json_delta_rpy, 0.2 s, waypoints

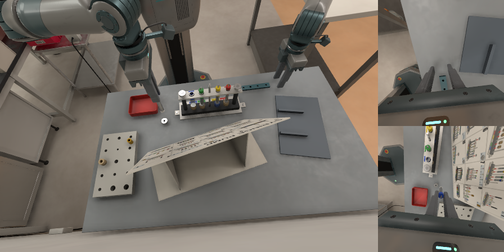R 622 -197 230, 0 0 -100, 97 -25 0, 16. L 591 329 27, 0 0 -100, 97 -25 0, 42. Camera 992 -161 659, -47 6 -88, 32 94 -10

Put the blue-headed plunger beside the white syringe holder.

{"right": {"position": {"x": 21.6, "y": -65.2, "z": -19.8}, "rotation": {"roll": -0.3, "pitch": -0.1, "yaw": 0.0}, "grip": 0.00}, "left": {"position": {"x": 0.1, "y": 0.1, "z": -0.2}}}
